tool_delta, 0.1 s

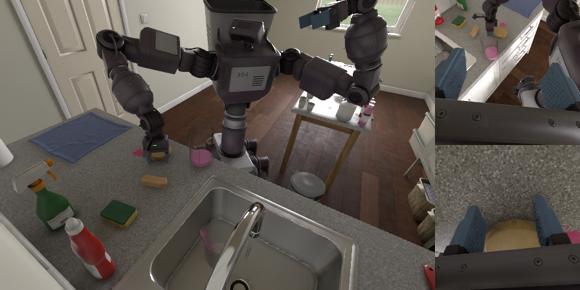R -224 589 655, 2 100 -9, -99 1 -13, 60. L 315 93 820, -93 37 -8, -4 14 99, 94. Camera 1532, 2 61 79, 100 -4 0

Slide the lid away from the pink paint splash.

R488502513500500500500 L500500500
